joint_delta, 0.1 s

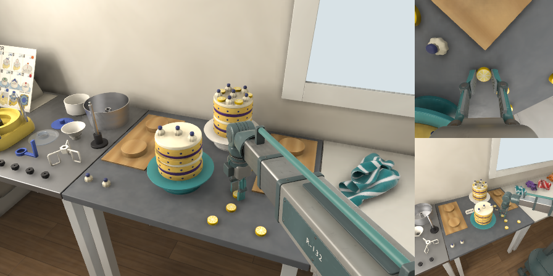R joints 55 82 88 88 0 -82 80, 414 -511 797, 0 0 -100, -71 70 0, 31. Torso joints 628. Base. Camera 240 240 1523, 29 -78 -56, -94 -34 -1

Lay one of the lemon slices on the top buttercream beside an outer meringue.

R500511499499500489500499 B500500500
